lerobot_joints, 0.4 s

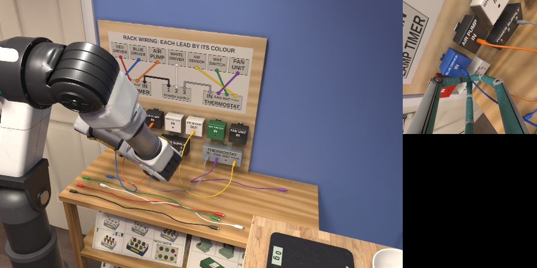R joints 31 17 -67 96 -13 -77 -106, 659 -14 947, 77 -7 -64, -63 5 -77, 0, tips 0 -2 197, 3 3 201, -5 2 200. Torso joints 515. Base. Camera -521 -507 1629, 86 12 -50, 17 -99 4
{"j1.pos": 31.3, "j2.pos": 17.0, "j3.pos": -66.7, "j4.pos": 96.0, "j5.pos": -13.0, "j6.pos": -76.9, "j7.pos": -106.0, "grip.pos": 0, "thumb_x.pos": 0.0, "thumb_y.pos": -2.4, "thumb_z.pos": 197.2, "index_x.pos": 3.3, "index_y.pos": 2.7, "index_z.pos": 200.8, "middle_x.pos": -4.8, "middle_y.pos": 1.7, "middle_z.pos": 200.3, "t1.pos": 514.5, "forward.pos": 0.0, "left.pos": 0.0, "turn_left.pos": 0.0}

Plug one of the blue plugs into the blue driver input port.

{"j1.pos": 31.7, "j2.pos": 17.0, "j3.pos": -66.5, "j4.pos": 95.5, "j5.pos": -12.2, "j6.pos": -76.3, "j7.pos": -106.4, "grip.pos": 33, "thumb_x.pos": 0.0, "thumb_y.pos": 23.5, "thumb_z.pos": 185.2, "index_x.pos": -36.9, "index_y.pos": -21.2, "index_z.pos": 174.8, "middle_x.pos": 35.1, "middle_y.pos": -20.3, "middle_z.pos": 175.4, "t1.pos": 514.5, "forward.pos": 0.1, "left.pos": 0.1, "turn_left.pos": 0.0}
